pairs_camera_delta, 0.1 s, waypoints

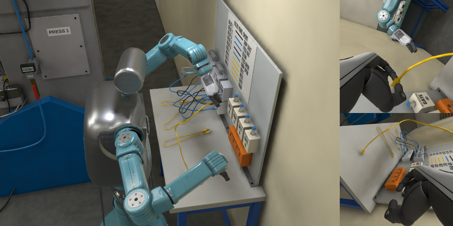R 222 238 1290, 52 63 58, -14 -60 79, 13, tips 17 28 106, 17 67 108, 6 44 75. L 201 -38 1357, 46 66 59, -14 -60 79, 2, tips 18 -35 106, 19 -58 107, 7 -45 63. Base. Camera 1245, -2 -79 -61

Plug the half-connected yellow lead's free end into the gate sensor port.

R: position x=-2 y=+1 z=-2 rotation rx=+0.1 ry=-0.5 rz=-0.4 grip=+1 thumb thumb_x=-1 thumb_y=+0 thumb_z=+0 index index_x=+0 index_y=+1 index_z=+0 middle middle_x=+0 middle_y=+0 middle_z=+0 | L: position x=+2 y=-1 z=+60 rotation rx=+0.2 ry=+0.4 rz=-1.7 grip=-1 thumb thumb_x=+1 thumb_y=-12 thumb_z=-5 index index_x=+2 index_y=+11 index_z=-7 middle middle_x=+0 middle_y=+0 middle_z=+0 | base forward=+0 left=+1 turn_left=+0.1
